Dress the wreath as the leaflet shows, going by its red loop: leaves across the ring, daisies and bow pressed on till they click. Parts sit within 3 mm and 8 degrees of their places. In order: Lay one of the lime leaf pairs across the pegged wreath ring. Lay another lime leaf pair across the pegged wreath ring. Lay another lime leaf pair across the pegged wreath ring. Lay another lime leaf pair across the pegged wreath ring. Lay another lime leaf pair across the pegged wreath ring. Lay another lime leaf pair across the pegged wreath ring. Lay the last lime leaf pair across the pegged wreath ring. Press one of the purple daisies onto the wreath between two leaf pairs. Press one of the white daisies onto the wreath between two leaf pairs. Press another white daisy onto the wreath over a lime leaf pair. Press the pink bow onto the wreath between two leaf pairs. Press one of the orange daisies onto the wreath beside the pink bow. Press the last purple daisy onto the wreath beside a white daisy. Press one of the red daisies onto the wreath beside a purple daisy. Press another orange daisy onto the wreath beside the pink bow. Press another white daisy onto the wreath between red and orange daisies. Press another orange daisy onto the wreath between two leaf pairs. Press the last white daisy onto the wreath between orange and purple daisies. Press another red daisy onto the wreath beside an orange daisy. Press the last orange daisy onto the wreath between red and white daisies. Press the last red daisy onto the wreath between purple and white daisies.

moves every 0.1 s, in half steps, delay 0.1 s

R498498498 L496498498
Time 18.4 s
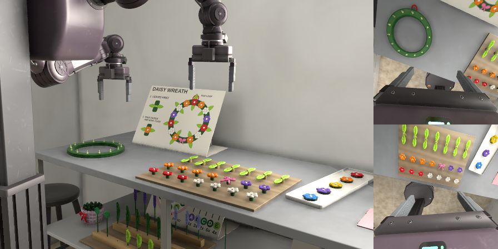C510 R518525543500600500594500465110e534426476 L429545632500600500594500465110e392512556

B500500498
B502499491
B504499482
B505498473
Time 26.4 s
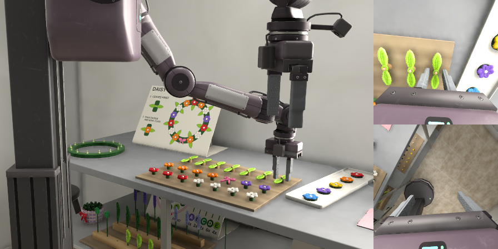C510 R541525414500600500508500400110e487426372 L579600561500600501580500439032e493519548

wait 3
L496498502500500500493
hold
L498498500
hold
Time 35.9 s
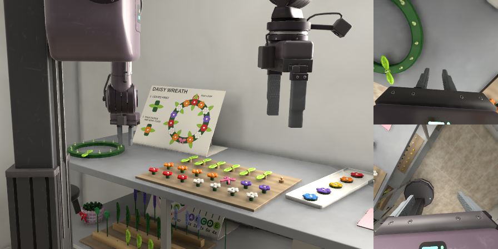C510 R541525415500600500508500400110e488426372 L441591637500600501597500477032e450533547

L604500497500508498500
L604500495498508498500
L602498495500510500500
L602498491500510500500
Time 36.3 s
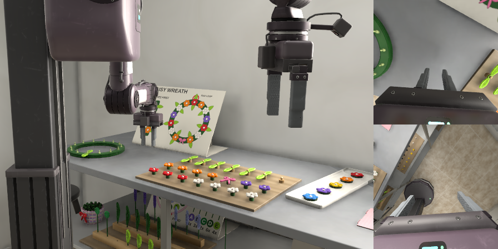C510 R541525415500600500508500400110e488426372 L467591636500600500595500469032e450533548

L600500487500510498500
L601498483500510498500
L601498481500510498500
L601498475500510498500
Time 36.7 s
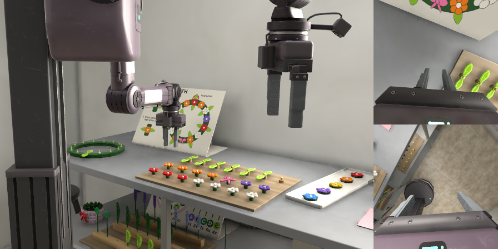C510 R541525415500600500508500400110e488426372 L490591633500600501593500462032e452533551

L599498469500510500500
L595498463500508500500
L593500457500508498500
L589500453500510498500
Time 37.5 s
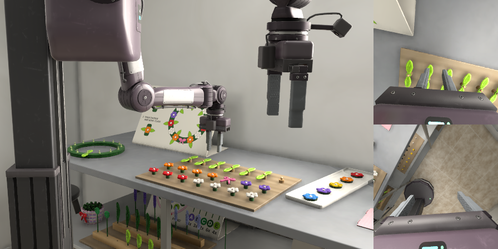C510 R542525415500600500508500400110e488426372 L531591613500600501586501449032e461531555

L568498422498510498500
L565498418500510500500
L557500414500510500500
L548500421500508498500
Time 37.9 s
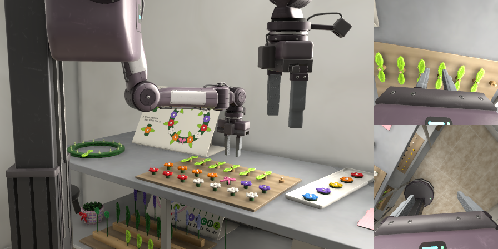C510 R541525414500600500508500400110e488426372 L546591595500600501582501443032e466531553

L536500433500506498500
L524498451498506500500
L515498468
L506498484
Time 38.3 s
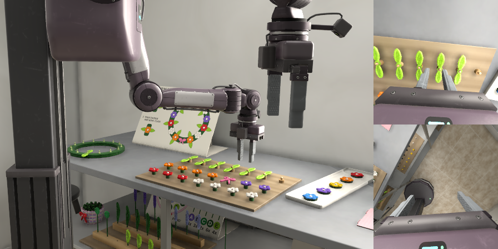C510 R541525414500600500508500400110e488426372 L553591581500600500579500439032e468530551

L500500496
L498500500
hold
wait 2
L498510500
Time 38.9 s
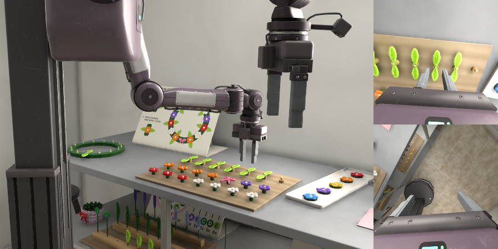C510 R541525414500600500508500400110e488426372 L554591580500600500579500439032e468530551

L498520500
L498526502
L498530502
L498526500
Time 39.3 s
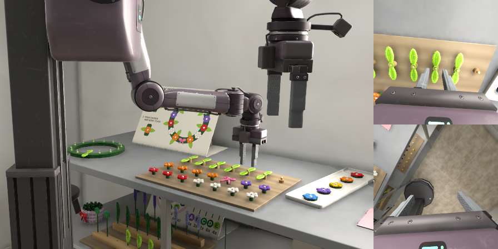C510 R541525414500600500508500400110e488426372 L554596580500600500579500439032e469530551

L498518500
L498510502
L498504502
hold
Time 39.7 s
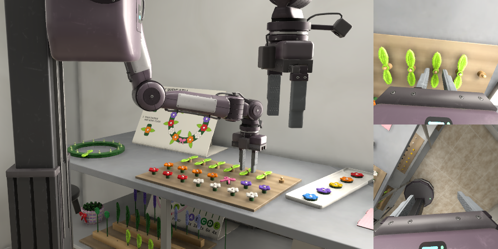C510 R541525414500600500508500400110e488426372 L554600580500600500579500439032e470530550

L498500500500500498478
hold
L498500502500500500500
hold
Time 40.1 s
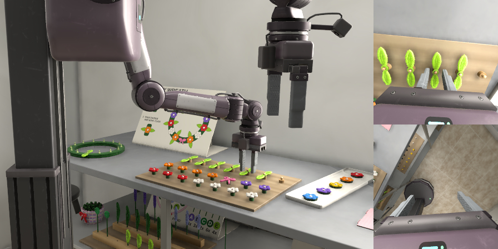C510 R541525414500600500508500400110e488426372 L554600580501600500579500439018e470530550

L498498502500500500493
L498498500
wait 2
L498486500
L498472502
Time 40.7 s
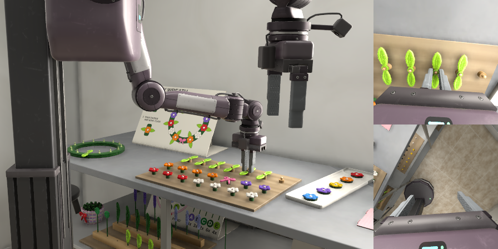C510 R541525414500600500508500400110e488426372 L554600580500600500579500439015e470530550

L494464504
L488462508
L475472517
L459486531500502500500
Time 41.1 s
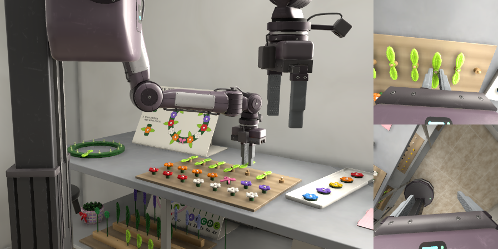C510 R541525414500600500508500400110e488426372 L553592581501600500579500439015e466531551

L434496548500506500500
L418498562500506500500
L410500567500504500500
L410500569500506500500
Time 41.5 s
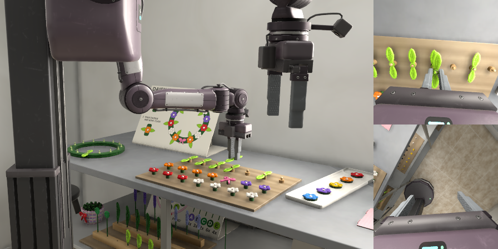C510 R542525414500600500508500400110e488426372 L540591590501600500577500437015e459532550

L412500571500506502500
L414500569500506502500
L414500571500506500500
L412500571500504500500
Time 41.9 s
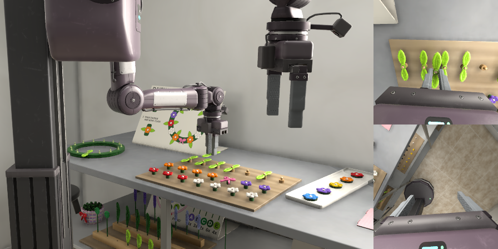C510 R541525414500600500508500400110e488426372 L519591608501600500574500433015e451533547

L412500569502504500500
L412498567502506500500
L412498567500506500500
L410500567500506502500
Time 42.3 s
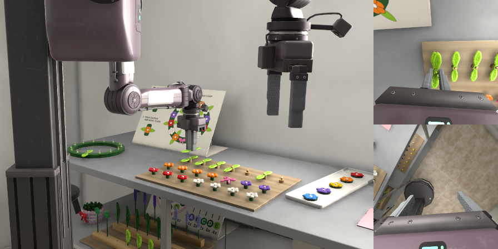C510 R541525415500600500508500400110e488426372 L500591623501600500571499430015e451533547

L408500565500506502500
L408500561500504500500
L406498559502504500500
L402498557502506500500
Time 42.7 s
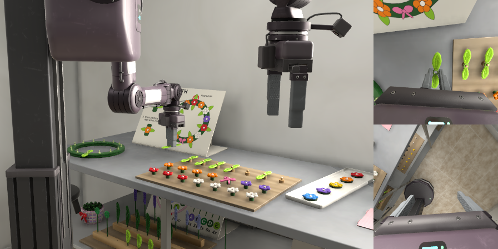C510 R541525415500600500508500400110e488426372 L483591636501600500569499427015e452533551

L400498553500506500500
L401500547500506500500
L399500543
L397498539502504502500
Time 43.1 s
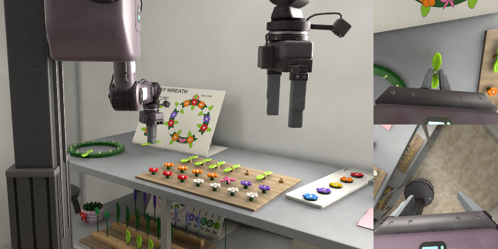C510 R541525415500600500508500400110e488426372 L459591649501600500565499424015e451531561

L393498535502506502500
L391498529500506500500
L389498521500506500500
L389500515500506500500
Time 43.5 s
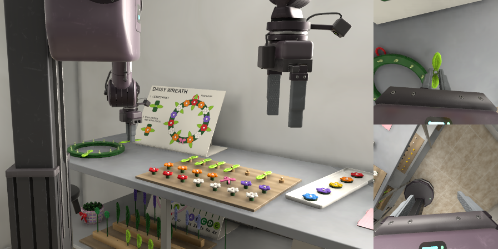C510 R541525415500600500508500400110e488426372 L435591656501600500562499421015e445529569

L388500507500506502500
L388498501502504502500
L390498493502504500500
L390498489500506500500
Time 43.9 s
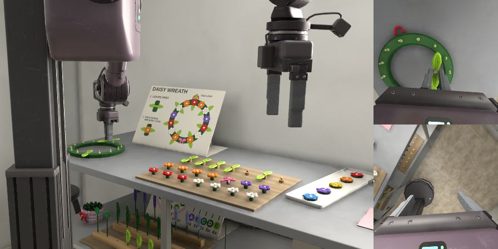C510 R541525415500600500508500400110e488426372 L411591658501600500558500419015e436526574

L390498483500506500500
L393498477500506500500
L409500477
L431500480500502502500
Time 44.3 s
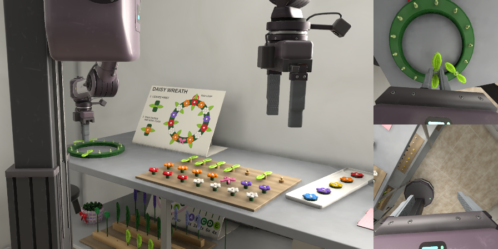C510 R541525415500600500508500400110e488426372 L390591655501600500555499416015e428523576

L454498485500502502500
L472498489
L486498494
hold
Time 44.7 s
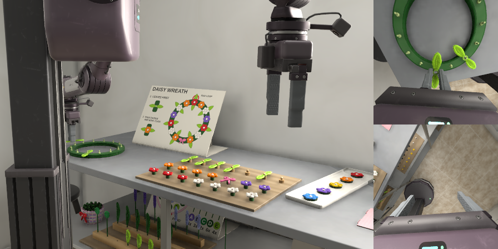C510 R541525415500600500508500400110e488426372 L379591651500600500554500416015e422521577

L498500500
hold
hold
hold
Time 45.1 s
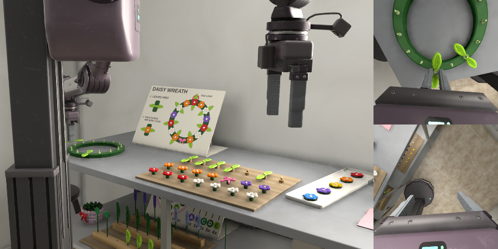C510 R541525415500600500508500400110e488426372 L379591652500600500554500416015e422520577

L500508498500502500500
L500518496
L498526496
L498528498
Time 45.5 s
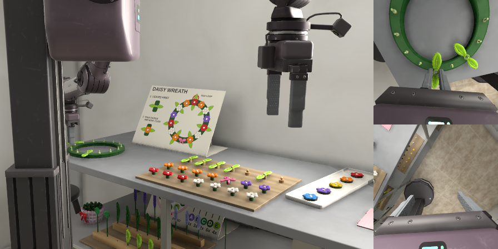C510 R541525415500600500508500400110e488426372 L379595651500600500553500415015e421520577

L498524500
L498520500
L500516500
L500512498
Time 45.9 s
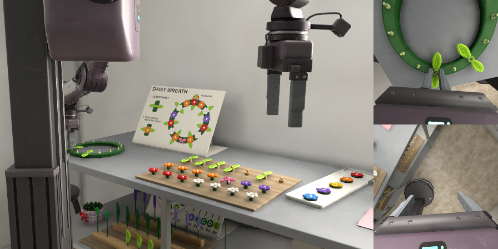C510 R541525415500600500508500400110e488426372 L379599651500600500553500415015e420519577

hold
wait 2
L498500498500500500514
L498500498500500500510
hold
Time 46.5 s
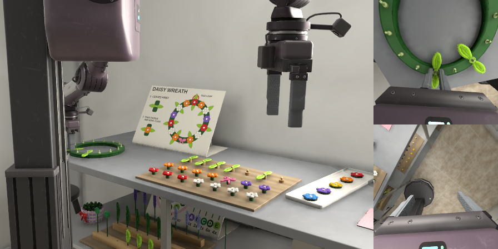C510 R541525415500600500508500400110e488426372 L379601651500600500553500415015e420519578

hold
hold
hold
L498492500
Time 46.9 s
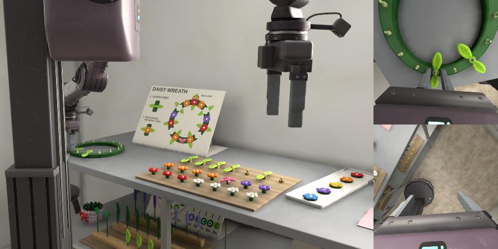C510 R541525415500600500508500400110e488426372 L379601651500600500553500415025e420519578

L498480500
L500470500
L504462500
L518464507500498500507
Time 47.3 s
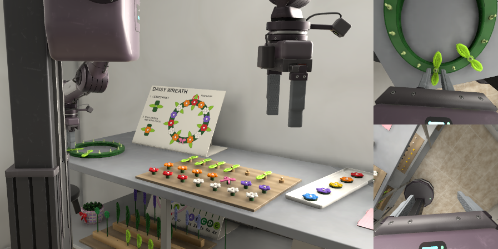C510 R541525415500600500508500400110e488426372 L379596651500600500553500415025e422520576

L536474513
L559486522500498500500
L583496529500496500500
L599500527500494498500
